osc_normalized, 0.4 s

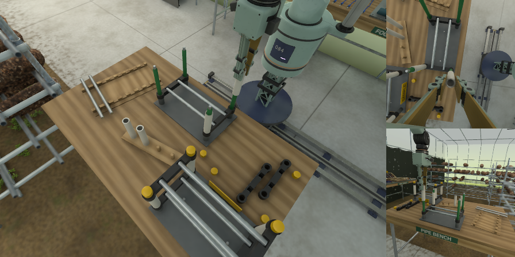R 726 64 292, 1 0 -100, -100 0 -1, 27. Camera 1248 312 777, -39 -36 -85, -69 72 1

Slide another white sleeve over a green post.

[0.001, -0.001, -0.425, 0.000, 0.000, 0.000, 1.00]
